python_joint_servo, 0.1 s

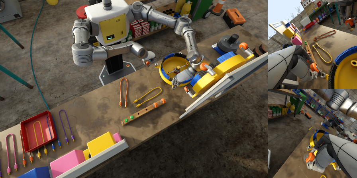R joints 105 38 -92 121 90 -34 17, 473 128 166, -1 -2 -100, -1 100 -2, 19, tips 14 25 134, 17 73 135, 7 48 68, -11 46 60. L joints 80 51 -63 68 121 -77 -59, 734 215 162, 0 -1 -100, 1 100 -1, 17, tips 15 -27 134, 16 -74 135, 7 -48 68, -11 -47 60. Torso joints 682. Base. Camera 1004 -290 1024, -39 21 -90, 47 88 0
right.servo_j([1.832, 0.661, -1.605, 2.114, 1.577, -0.585, 0.289])
right.gripper.move(0.019)
right.move_thumb(0.014, 0.025, 0.134)
right.move_index(0.017, 0.073, 0.135)
right.move_middle(0.007, 0.048, 0.068)
right.move_ring(-0.011, 0.046, 0.060)
left.servo_j([1.395, 0.898, -1.100, 1.194, 2.105, -1.350, -1.038])
left.gripper.move(0.017)
left.move_thumb(0.015, -0.027, 0.134)
left.move_index(0.016, -0.074, 0.135)
left.move_middle(0.007, -0.048, 0.068)
left.move_ring(-0.011, -0.047, 0.060)
torso.move(0.682)
base.move(0.000, 0.000, 0.000)

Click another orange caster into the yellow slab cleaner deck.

right.gripper.move(0.004)
right.move_thumb(0.009, 0.045, 0.128)
right.move_index(0.019, 0.053, 0.130)
right.move_middle(0.007, 0.049, 0.068)
left.servo_j([1.384, 0.891, -1.099, 1.188, 2.100, -1.347, -1.050])
left.gripper.move(0.002)
left.move_thumb(0.019, -0.068, 0.117)
left.move_index(0.024, -0.034, 0.116)
left.move_ring(-0.011, -0.046, 0.060)
